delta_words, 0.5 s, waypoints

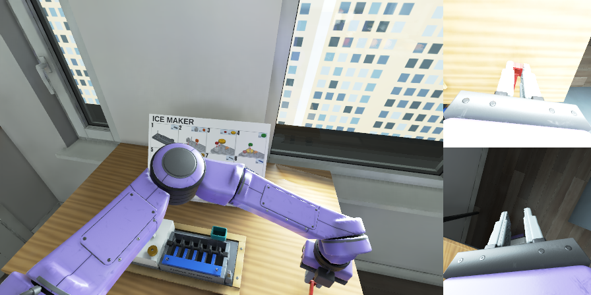R 604 408 -30, 36 93 12, 32 0 -95, 27. L 233 596 209, 0 100 0, 92 0 -40, 16. Base. Camera 641, 0 63 78, 100 0 0

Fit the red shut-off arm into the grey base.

R left 1 L left 51 up 25 away 2 cw 40 close 16 B500500500
